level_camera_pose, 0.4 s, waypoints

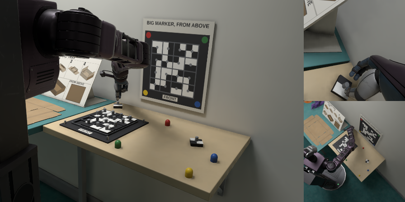R -145 352 1223, -1 100 0, -4 0 100, 23, tips 13 22 104, 20 57 105, 5 57 105, -8 35 55, -18 33 50. Base. Camera 404, 2 28 96, 100 -6 0
R464588556499600500496500600023t500500500i500500500m500500500r500500500l500500500 B500500500

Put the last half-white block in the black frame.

R464589556500600500496500600023t500501500i500499500m500499500r500499500
